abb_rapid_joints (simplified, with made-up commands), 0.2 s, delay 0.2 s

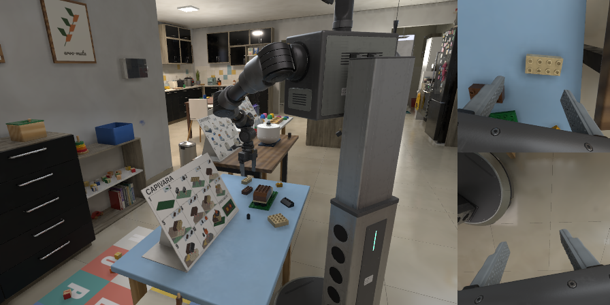R joints 65 66 -121 130 -50 -39 -89, 241 -380 142, 0 0 -100, 78 -63 0, 74. L joints 66 9 -105 65 -63 -14 -14, 512 111 76, -1 0 -100, 34 -94 0, 83. Torso joints 889. Base. Camera -670 797 619, 86 -41 -30, -44 -90 -3
T_ROB_R: MoveAbsJ [65.3,65.8,-120.6,129.8,-49.7,-39.5,-89.2], v10, fine, tool0;
T_ROB_R: g_MoveTo 74.4;
T_ROB_L: MoveAbsJ [65.6,9.2,-105.2,65.5,-62.8,-13.7,-14.3], v10, fine, tool0;
T_ROB_L: g_MoveTo 83.4;
Set_torso [888.9];
Set_base [0.0,0.0,0.0];

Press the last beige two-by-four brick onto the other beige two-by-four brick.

T_ROB_R: MoveAbsJ [65.3,65.8,-120.6,129.8,-49.8,-39.6,-89.1], v10, fine, tool0;
T_ROB_L: MoveAbsJ [64.2,5.5,-104.4,54.5,-61.3,-11.5,-13.1], v300, fine, tool0;
Set_base [0.2,0.0,0.0];
